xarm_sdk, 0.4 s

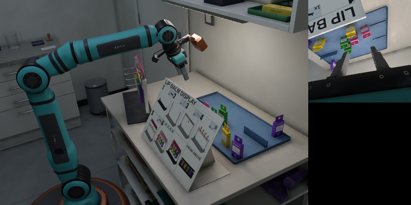R 599 -203 271, 34 -4 -94, 23 97 4, 53. Base. Camera -151 -1142 809, 46 74 -49, 82 -56 -8
arm.set_servo_cartesian([599.2, -203.3, 271.2, 177.5, 20.0, 165.7])
arm.set_gripper_position(412)
base.move(0.0, 0.0, 0.0)

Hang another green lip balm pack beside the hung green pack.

arm.set_servo_cartesian([664.2, -285.0, 218.4, 179.1, 20.2, 169.8])
